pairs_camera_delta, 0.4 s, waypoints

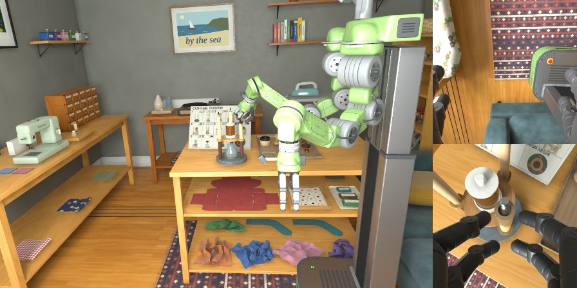R 146 -137 1780, -19 62 76, 91 -18 38, 29, tips 19 -22 147, 18 23 147, -18 14 144, -18 -14 145. L 221 161 989, 5 95 30, 14 -31 94, 126, tips 18 74 147, 18 -74 147, -18 -74 147, -18 74 147. Base. Camera 685, -5 -95 -31

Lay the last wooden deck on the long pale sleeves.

R: position x=+29 y=-50 z=-16 rotation rx=-1.5 ry=+0.2 rz=-0.5 grip=+52 thumb thumb_x=+0 thumb_y=-28 thumb_z=+0 index index_x=+0 index_y=+29 index_z=+0 middle middle_x=+0 middle_y=+36 middle_z=+2 ring ring_x=+0 ring_y=-35 ring_z=+2 | L: position x=+0 y=+0 z=+0
